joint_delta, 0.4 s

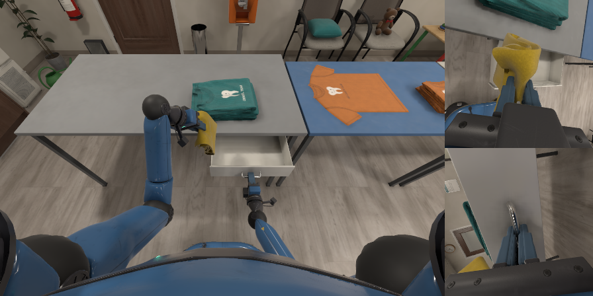R joints -22 -19 87 -106 -22 23, 483 -139 694, 97 0 -24, -24 0 -97, 8. L joints -4 21 118 27 -111 20, 564 87 964, 37 -45 -81, -9 -89 45, 17. Torso joints 591. Base. Head 0 56. Camera 103 0 1505, 56 0 -83, 0 -100 0

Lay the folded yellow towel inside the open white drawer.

R488484513500489506495 L416518472455527551493 B500500500 E499500
